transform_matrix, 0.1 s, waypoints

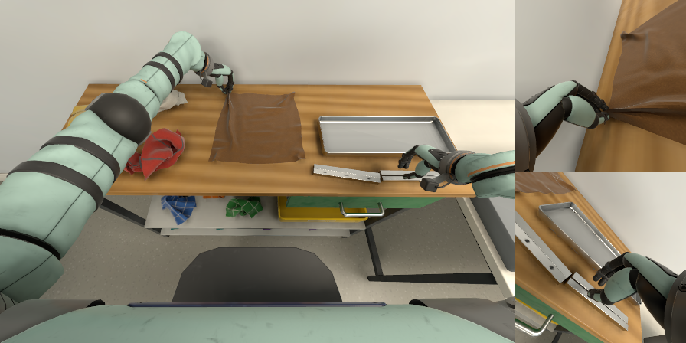R 368 -380 905, 3 0 -100, 100 -7 3, 16, tips 12 25 104, 18 54 106, 3 54 105. L 702 105 871, 2 -2 -100, -70 72 -3, 0, tips 12 -36 103, 18 -47 105, 3 -46 104. Base. Head 0 55. Camera 125 -2 1356, 47 0 -88, 0 -100 0
right matrix: 0.066 0.998 0.025 0.368 0.998 -0.066 -0.004 -0.380 -0.003 0.026 -1.000 0.905; gripper: 0.016; thumb: 0.012 0.025 0.104; index: 0.018 0.054 0.106; middle: 0.003 0.054 0.105
left matrix: -0.718 -0.696 0.018 0.702 -0.697 0.717 -0.019 0.105 0.000 -0.026 -1.000 0.871; gripper: 0.000; thumb: 0.012 -0.036 0.103; index: 0.018 -0.047 0.105; middle: 0.003 -0.046 0.104
base: 0.000 0.000 0.000
head: -0.002 0.960

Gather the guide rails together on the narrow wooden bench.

right matrix: 0.014 1.000 0.024 0.371 1.000 -0.014 0.001 -0.355 0.001 0.024 -1.000 0.905; gripper: 0.021; thumb: 0.012 0.021 0.104; index: 0.018 0.058 0.106; middle: 0.003 0.058 0.105
left matrix: -0.724 -0.689 0.021 0.703 -0.689 0.724 -0.019 0.105 -0.003 -0.028 -1.000 0.871; thumb: 0.014 -0.045 0.099; index: 0.017 -0.040 0.102; middle: 0.004 -0.044 0.103
head: -0.004 0.960
